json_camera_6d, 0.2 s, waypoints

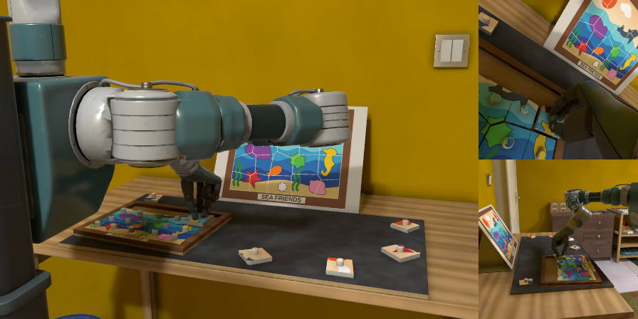R -98 126 1146, 2 97 22, 50 -20 84, 6, tips 15 36 124, 23 58 125, 6 56 125, -11 43 56, -22 42 51. Base. Camera 432, -2 -97 -23
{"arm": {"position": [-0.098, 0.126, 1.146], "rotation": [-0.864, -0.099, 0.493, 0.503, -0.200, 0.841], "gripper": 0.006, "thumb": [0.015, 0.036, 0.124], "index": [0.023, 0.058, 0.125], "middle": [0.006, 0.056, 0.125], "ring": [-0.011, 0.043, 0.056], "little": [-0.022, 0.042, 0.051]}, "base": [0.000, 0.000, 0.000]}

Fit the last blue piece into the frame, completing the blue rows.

{"arm": {"position": [-0.099, 0.138, 1.146], "rotation": [-0.867, -0.097, 0.489, 0.499, -0.202, 0.843], "gripper": 0.000, "thumb": [0.016, 0.046, 0.122], "index": [0.023, 0.052, 0.124], "middle": [0.006, 0.052, 0.124], "ring": [-0.011, 0.043, 0.055], "little": [-0.021, 0.041, 0.051]}, "base": [0.000, 0.000, -0.001]}
